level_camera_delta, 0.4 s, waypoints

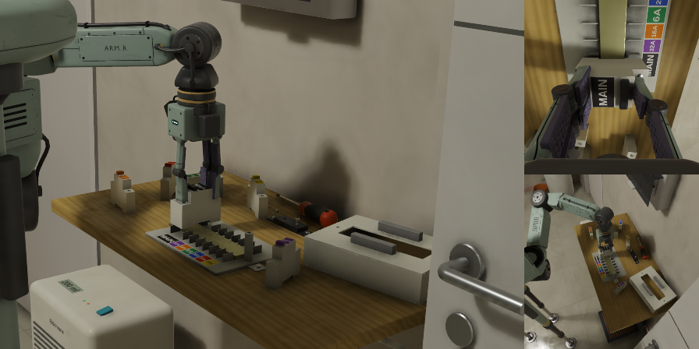R -98 457 1419, 0 100 0, -79 0 -61, 43. Base. Camera 543, 1 29 96, 100 -3 0

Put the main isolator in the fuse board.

R501502498500500500489 B500500500
